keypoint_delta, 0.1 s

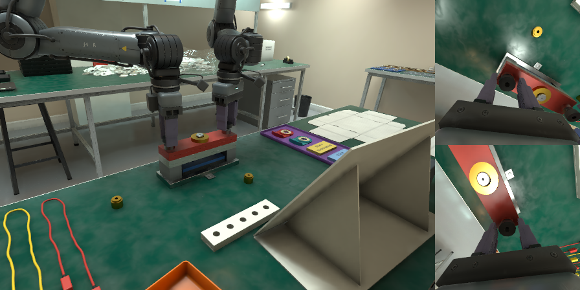R -115 271 628, 0 100 0, 41 0 -91, 44. L 36 271 746, 0 100 0, -54 -1 -84, 44. Base. Camera 1179, 1 42 91, 100 -3 0

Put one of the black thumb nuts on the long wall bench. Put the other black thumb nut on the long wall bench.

R501500500527500506469500494 L500500500479501522520500479 B500500500
